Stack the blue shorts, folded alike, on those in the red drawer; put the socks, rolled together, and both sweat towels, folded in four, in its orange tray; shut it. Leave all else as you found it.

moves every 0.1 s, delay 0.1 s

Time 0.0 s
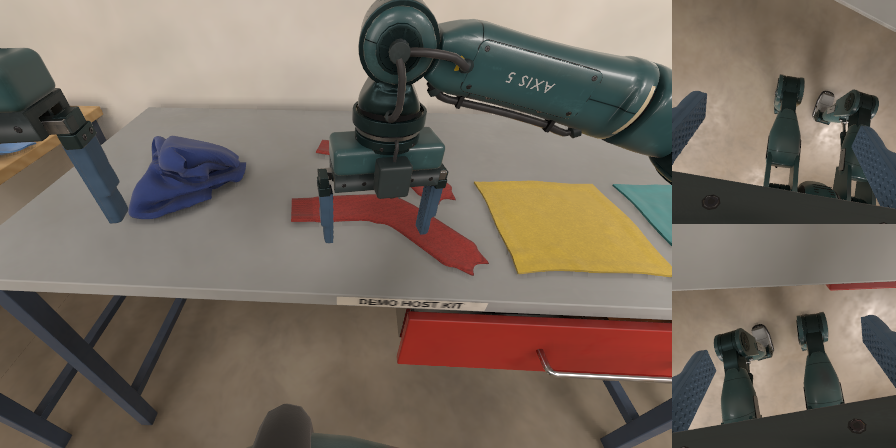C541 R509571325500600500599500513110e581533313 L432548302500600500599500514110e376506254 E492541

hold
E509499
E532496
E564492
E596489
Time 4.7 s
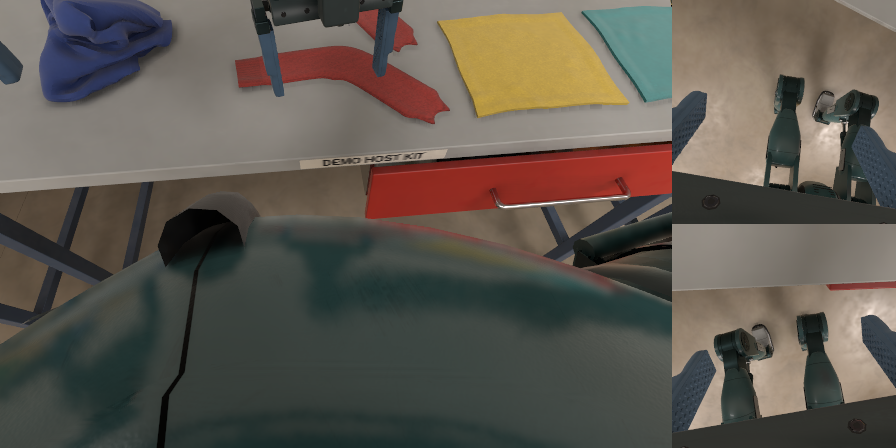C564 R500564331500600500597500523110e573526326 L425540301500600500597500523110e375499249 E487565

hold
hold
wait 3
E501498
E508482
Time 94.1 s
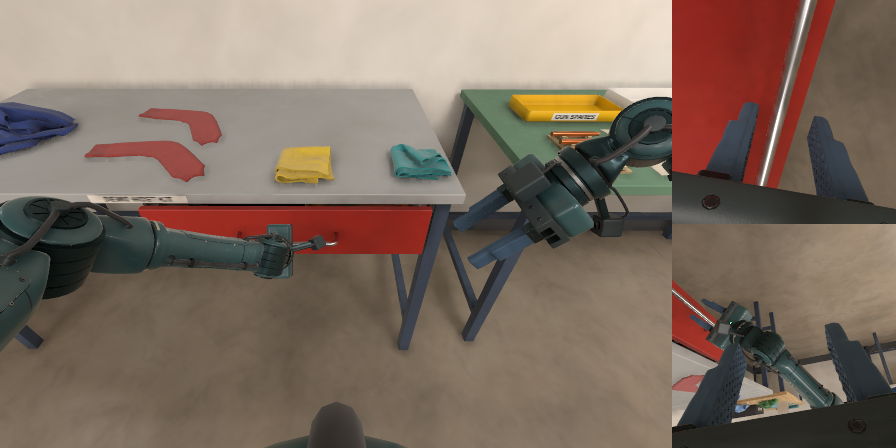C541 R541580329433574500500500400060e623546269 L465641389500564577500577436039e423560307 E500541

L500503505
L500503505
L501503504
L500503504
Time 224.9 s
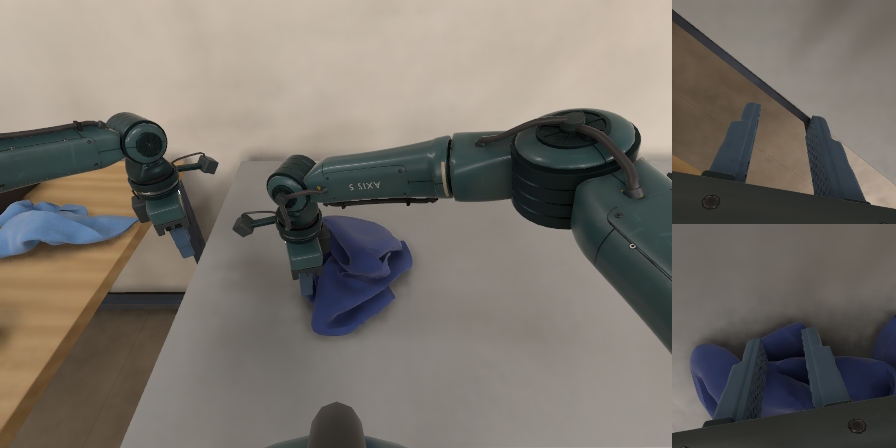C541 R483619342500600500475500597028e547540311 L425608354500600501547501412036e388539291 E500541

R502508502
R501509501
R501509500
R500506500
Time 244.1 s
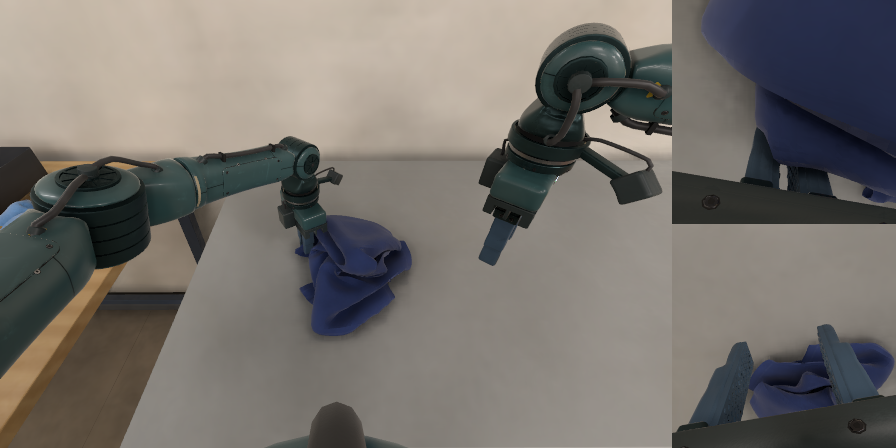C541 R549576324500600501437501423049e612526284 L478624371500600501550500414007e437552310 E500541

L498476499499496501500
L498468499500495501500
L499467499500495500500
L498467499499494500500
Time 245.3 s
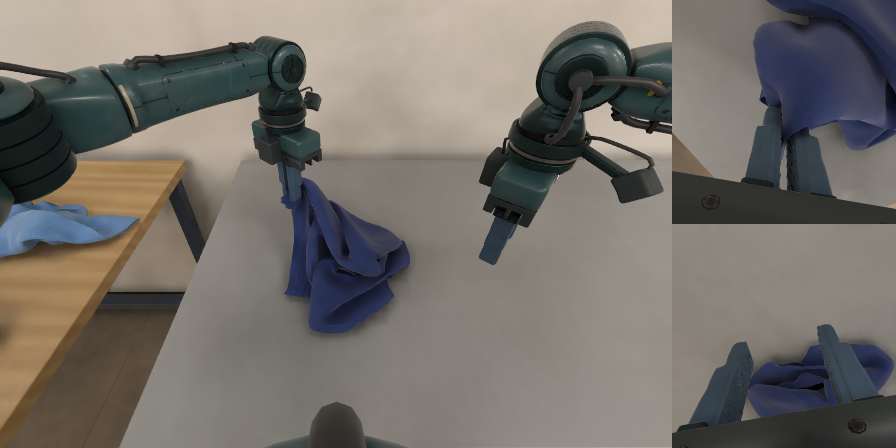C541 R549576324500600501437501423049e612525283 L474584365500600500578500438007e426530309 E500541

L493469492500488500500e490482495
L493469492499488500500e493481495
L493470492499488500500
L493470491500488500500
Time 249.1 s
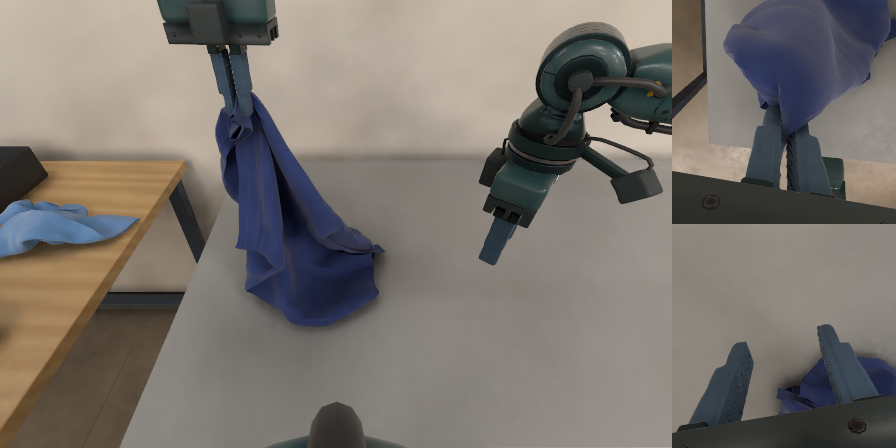C541 R549576324500600501437501423049e612525283 L463543351500600499600500492007e415509299 E500541

R500491500e499490501 L500490500e500490500
R500484500e500484500 L500484500e499484500
R500479499e500480500 L500478500e500479500
R500474500e499477500 L500473500e501476499
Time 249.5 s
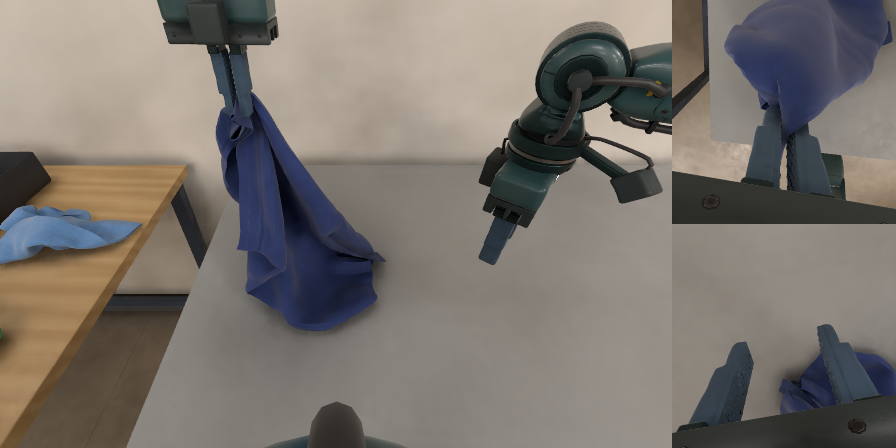C541 R549576324500600501437501423049e612525283 L463543351500600499600500492007e415509299 E500541

R500473500e499477500 L500473500e502476499
R500477500e499478500 L500477500e501479499
R500481500e500481500 L500481499e499481500
R500481500e500481501 L500480499e499480500
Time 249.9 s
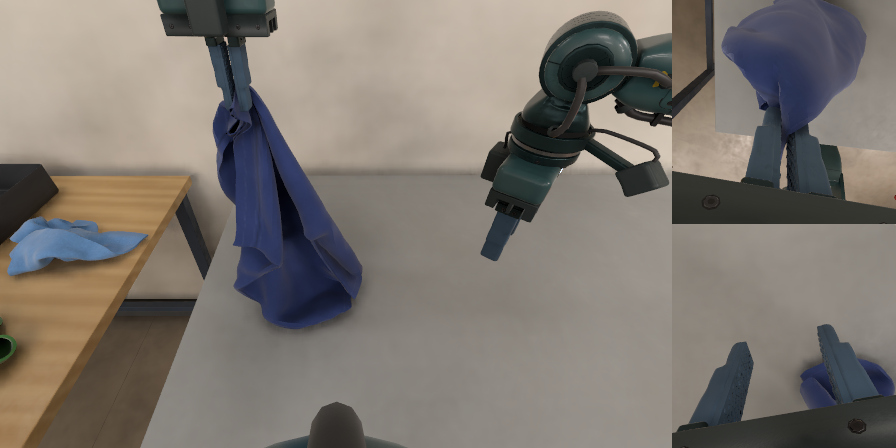C541 R549575324500600501437501423049e612525283 L463541351500600499600500492007e415508299 E500541

R500480500e500479500 L500479500e500479500
R500480500e500480500 L500479500e500480500
R500481500e500481501 L500480500e500480500
R500480500e500479500 L500479500e500479500
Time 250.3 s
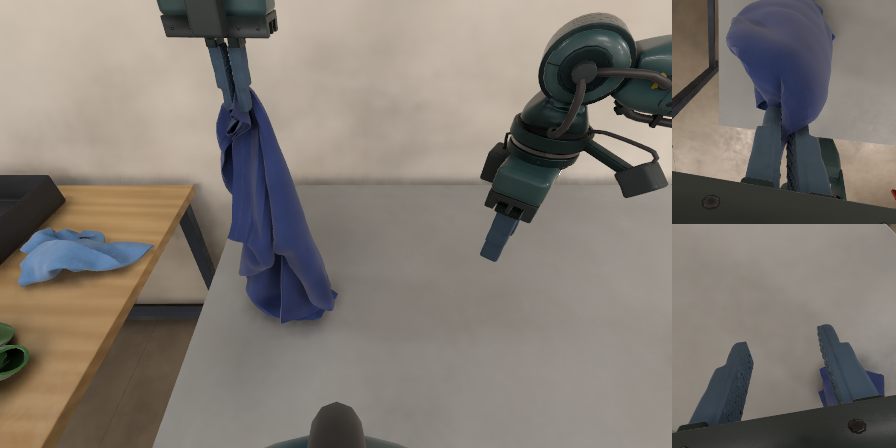C541 R549575324500600501437501423049e612525283 L463541351500600499600500492007e415508299 E500541

R500480500e500479500 L500479500e500479500
R500481500e500480500 L500481500e499480500
R500486500e500482501 L501486500e498482500
R500493499 L500492500
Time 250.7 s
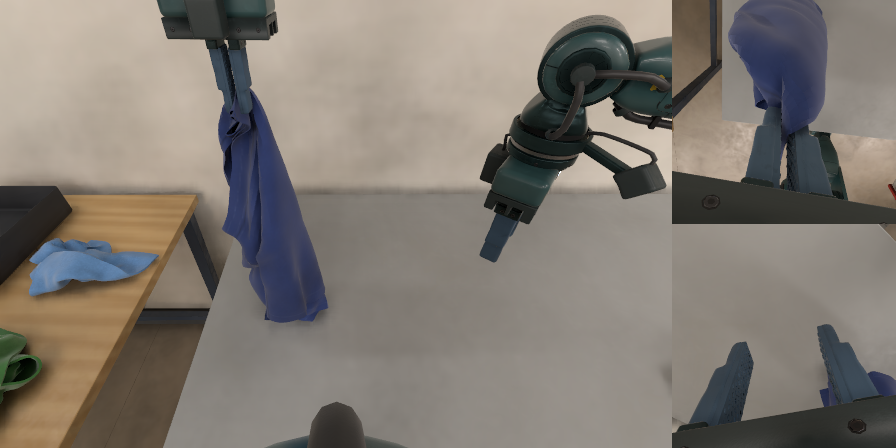C541 R549576324500600501437501423049e612525283 L464543351500600499600500492007e415508299 E500541

L500497500
hold
hold
hold
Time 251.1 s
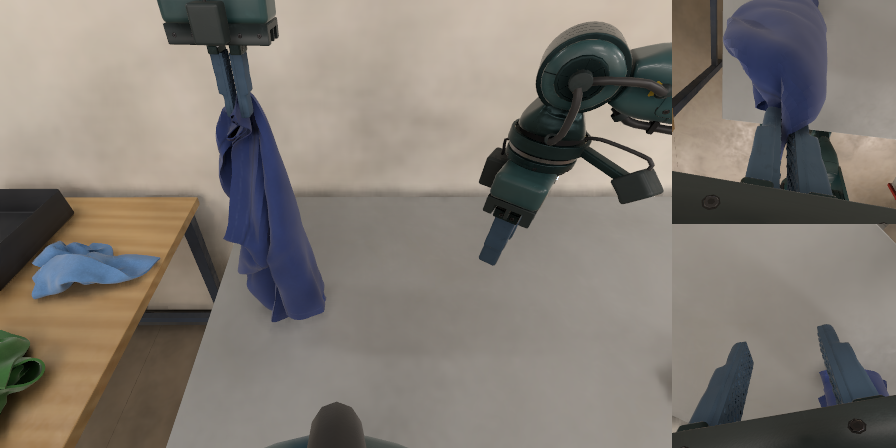C541 R549576324500600501436501423049e612525283 L464543351500600499600500492007e415509299 E500541

hold
E501497
E512482
R500500500 E526461
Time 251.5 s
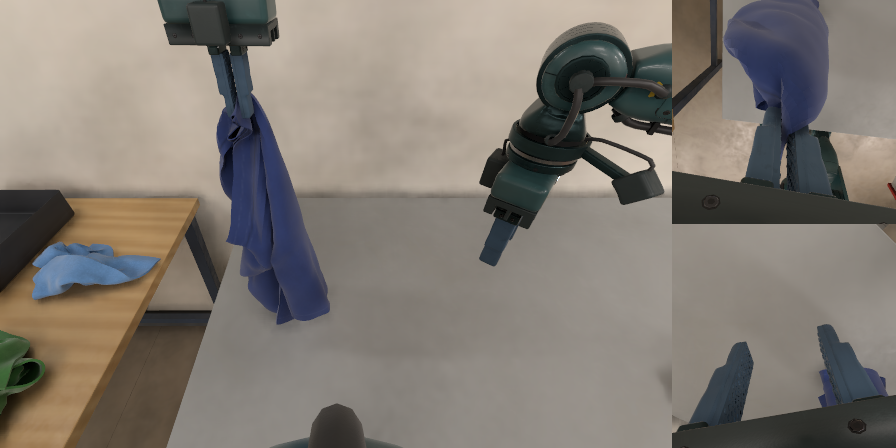C540 R550577323500600501436501424049e613526282 L465543351500600499600500491007e416509300 E501540

E535449
E530456
hold
hold
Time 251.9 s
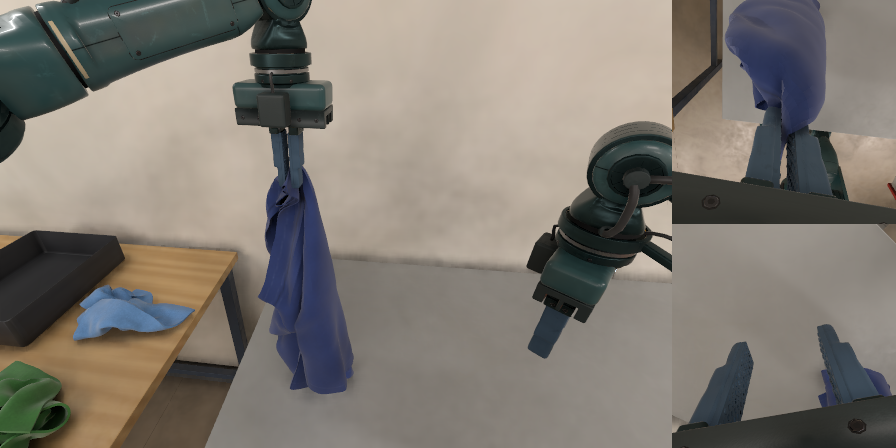C529 R562581314500600501426501432049e618530265 L481547353500600499598500478007e426513309 E508529

hold
hold
hold
hold
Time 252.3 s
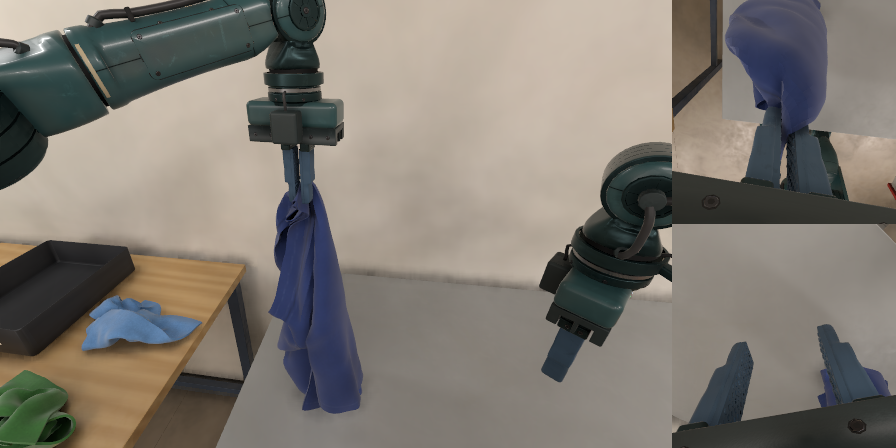C528 R563581314500600501426501433049e619530264 L482548353500600499597500477007e426513309 E509529

hold
hold
hold
hold
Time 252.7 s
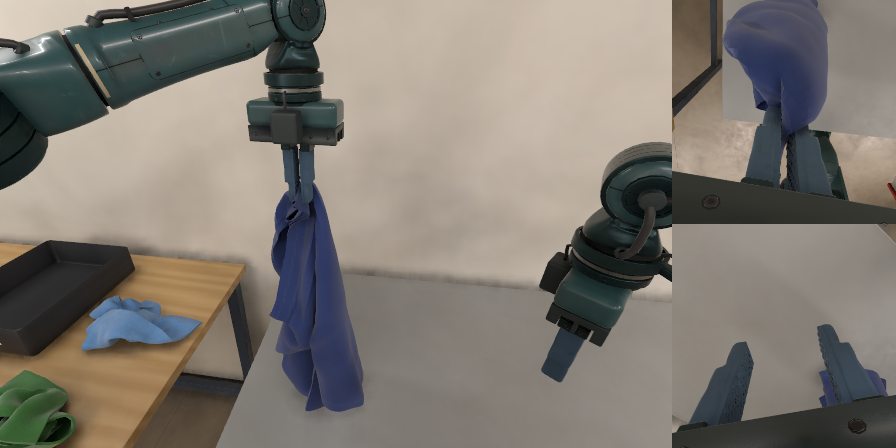C528 R563581314500600501426501433049e619530264 L482548353500600499597500477007e426513309 E509529

hold
hold
hold
hold
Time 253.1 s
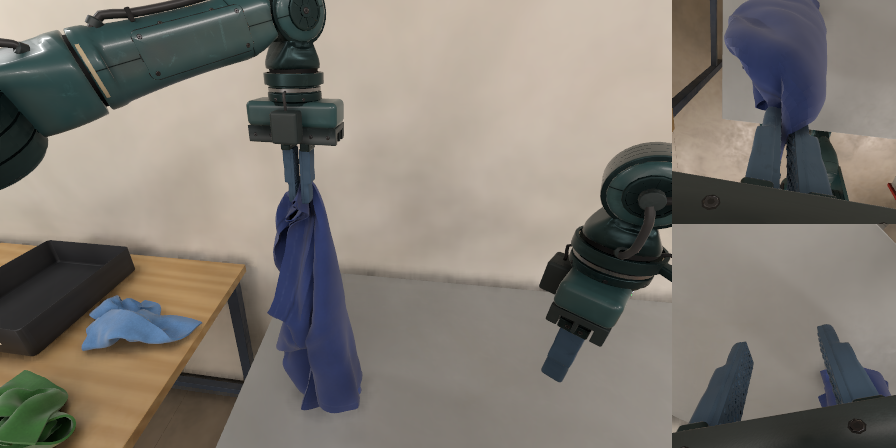C528 R563581314500600501426501433049e619530264 L482548353500600499597500477007e426513309 E509529

hold
hold
hold
hold
hold
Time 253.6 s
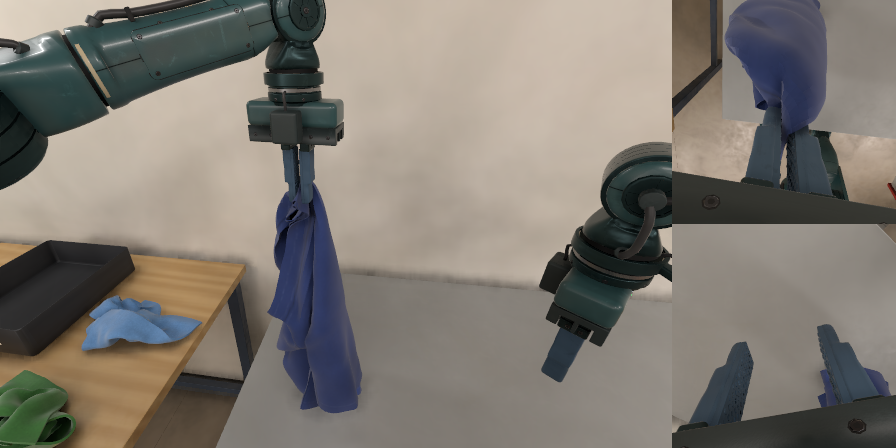C528 R563581314500600501426501433049e619530264 L482548353500600499597500477007e426513309 E509529

hold
hold
hold
hold
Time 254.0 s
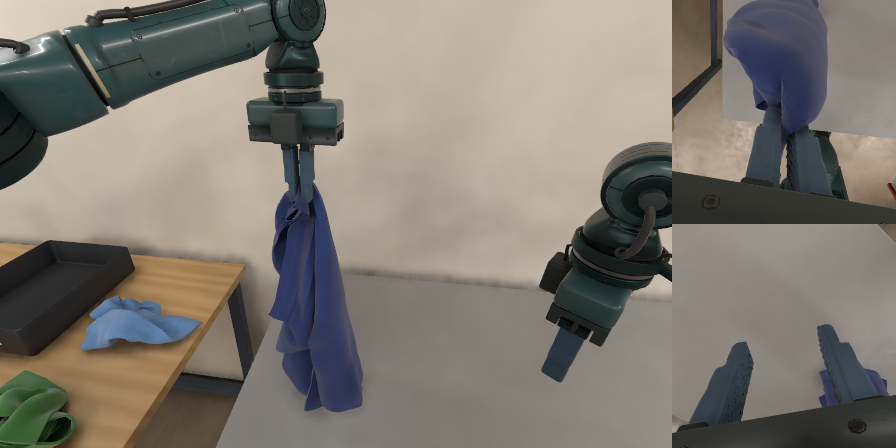C528 R563581314500600501426501433049e619530264 L482548353500600499597500477007e426513309 E509529

hold
R490496500504501502510 L498490501502493498500
R479491501508503505500 L497481501503487496500
R475489501509503506500 L496478501504485495500
R476490501509503506500 L496479501504485496500
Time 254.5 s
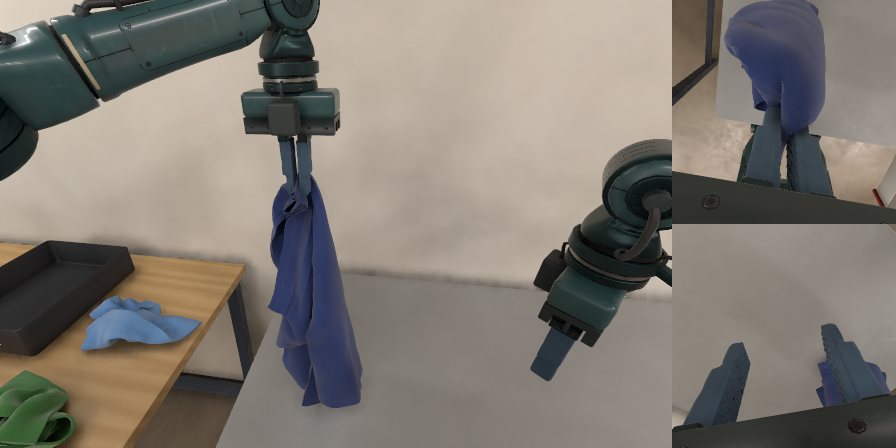C528 R557579314496600508424502435059e618530264 L481543353504600502599497490007e424511307 E509529

R477491502510503506500 L496479502504485496500
R478490501510503506500 L496480502503484496500
R478490501509503506500 L496481501503484496500
R478490502509503506500 L496482501504485496500
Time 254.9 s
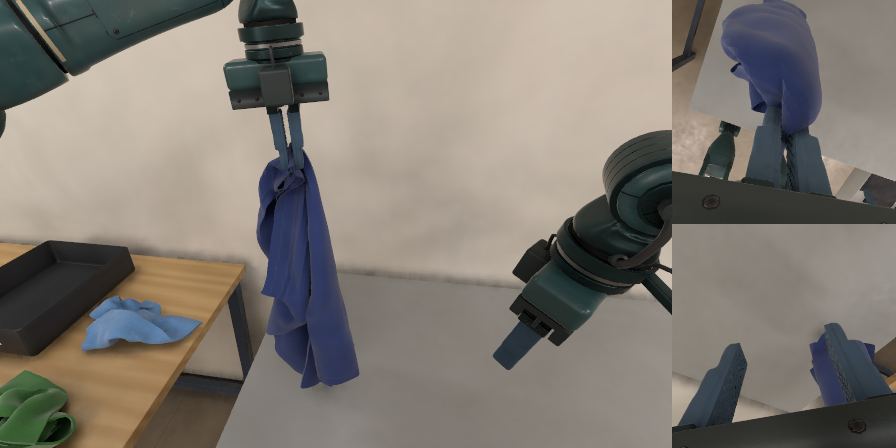C528 R547574315488596523420505440059e618528265 L480534354508599509599491513007e422508305 E509529

R478491502509503506500e497494502 L496482502504485496500e494489493
R478491502509502506500 L496483501503485496500e495490493
R480491503509502506500 L496484501504485496500e495492493
R480491503510503507500 L496486502504485496500e495494494
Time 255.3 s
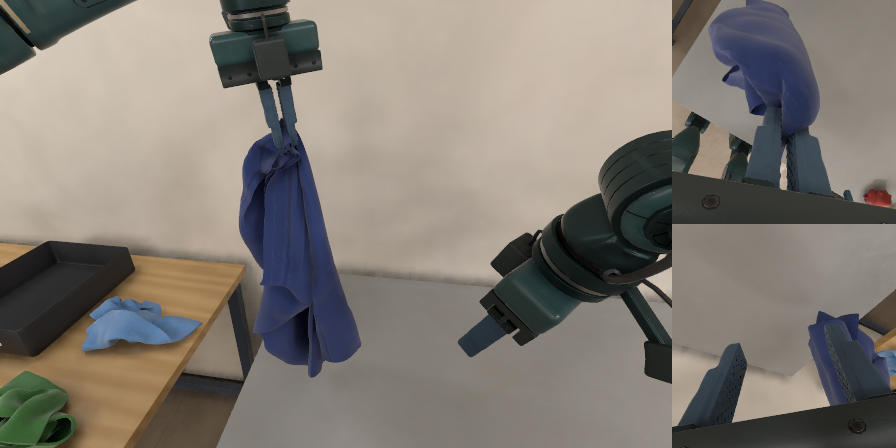C528 R537571316481591537418505444059e616527266 L478527355511598517592484535007e420504302 E509529

R480491503509503506500 L496487501503485495500e495494495
R481491504508503505500 L497488501502485495500e495495495
R482491505507502505500 L496488501501485494500e496495495
R482492504507502504500 L496488501501485493500
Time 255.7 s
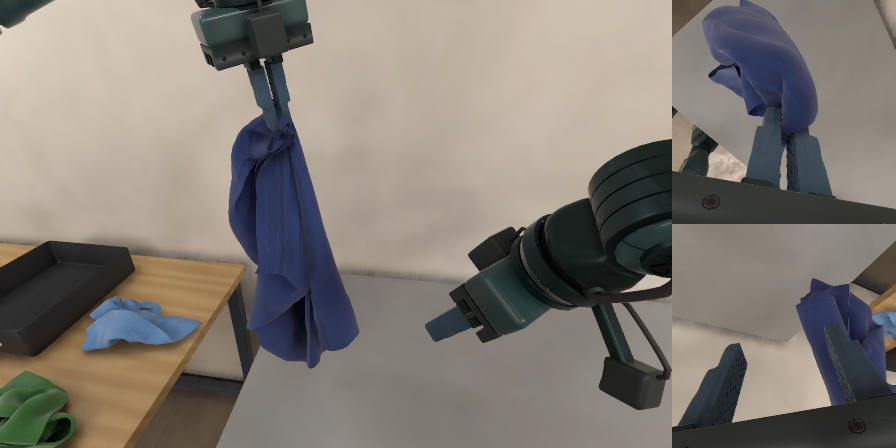C528 R529567318475583550415505448059e614525269 L476522355513596523580476554007e418502300 E509529

R482493503506502504500 L496489500500486493500
R482492503506501504500 L496489500500486493500
R483492504506502504500 L497489501500486493500
R483492504506502504500 L497489501500486493500
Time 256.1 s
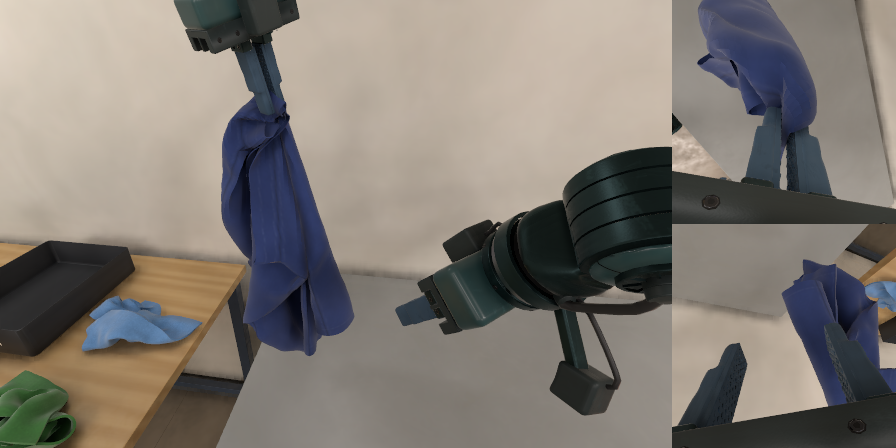C528 R521563319472576558413505451059e609523274 L474517355518595527563468570007e415501298 E509529

R483492504506502504500 L497489500500485493500
R483493503506502504500e488494509 L496490500500485493500
R484493503506502504500 L496490500500486493500
R484492503506502503500 L496490501500486493500
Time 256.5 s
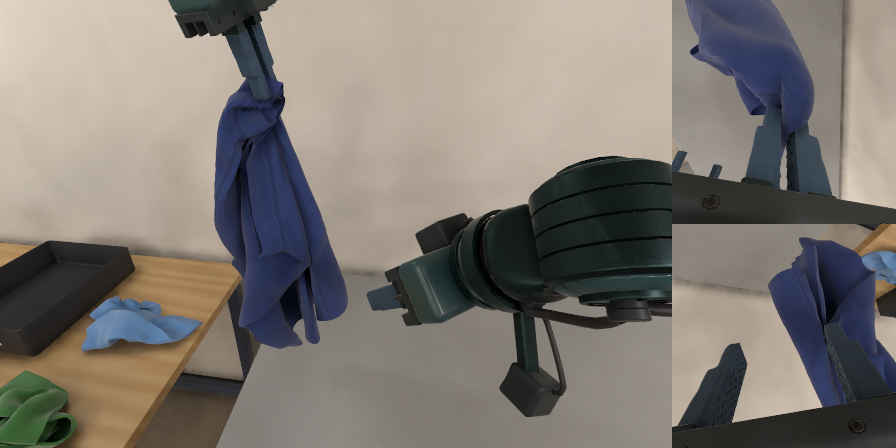C528 R513560321469569566411504454059e604521278 L473512356522593531542462583007e413500296 E509529

R484492504506502503500 L497491501501485493500
R485493504506501504500 L496492500500485493500e494495493
R485493503506501504500 L496492500500486493500
R485493503506502504500 L496492500500486493500
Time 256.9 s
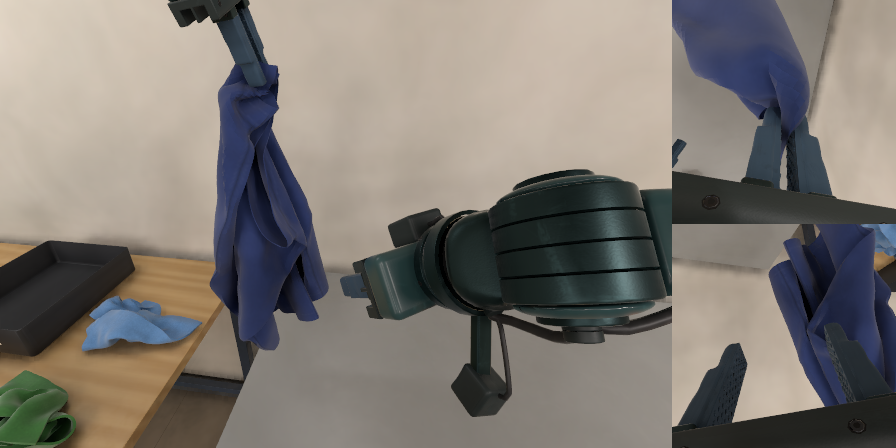C528 R506556323468561573410503457059e598520282 L471509356524590536518459589007e411499294 E509529

R485494504506502504500 L496493500500486494500
R486494504506502504500 L496494501500485493500
R486493503506502504500 L496495501500485493500
R486493503506502504500e485496507 L496495500500486493500
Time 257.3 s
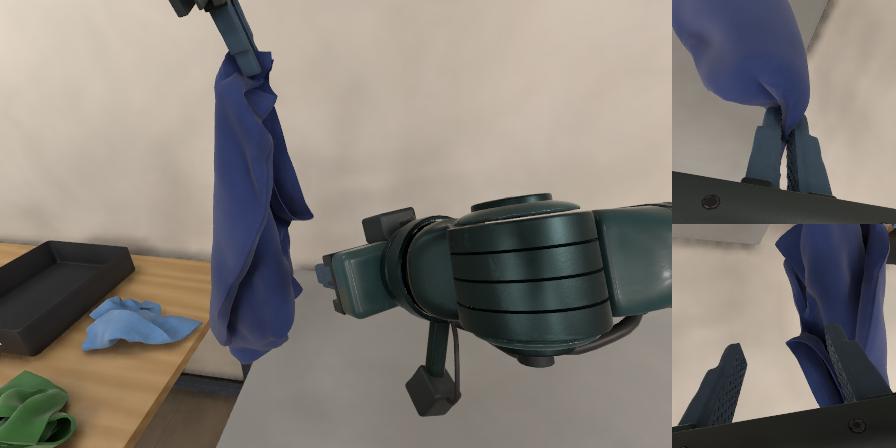C528 R499553324467552579408501460059e591520287 L469506356525587542493458591007e408498292 E509529

R486494503507502504500 L496496500500486493500
R488494503506502503500 L496496500500487494500
R493497502503501502500 L497498500500492497500
L499499500500497499500
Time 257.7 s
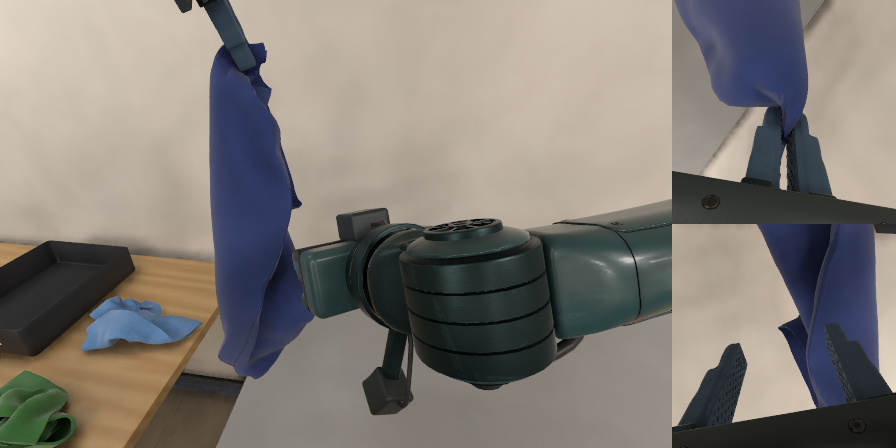C528 R494551326467543584407500463059e586519289 L468505356525585547472460587007e406498290 E509529

hold
L501499499
hold
hold
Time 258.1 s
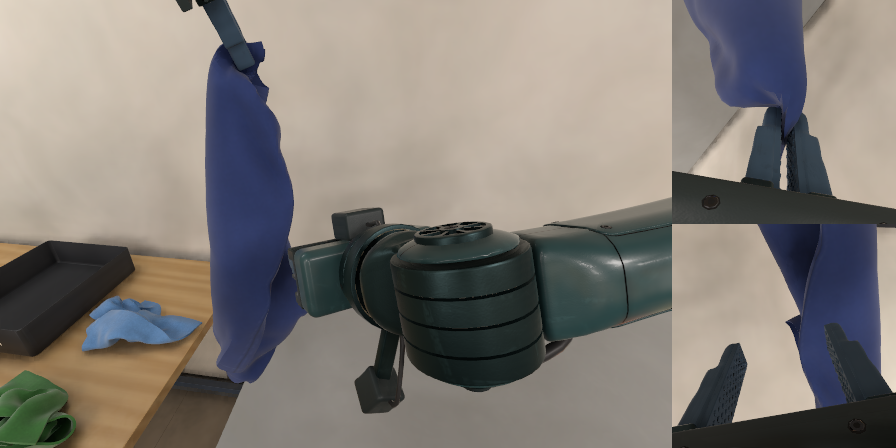C528 R494551326466543584407500463059e586520289 L468505356525585547471460587007e406498290 E509529

hold
hold
hold
hold
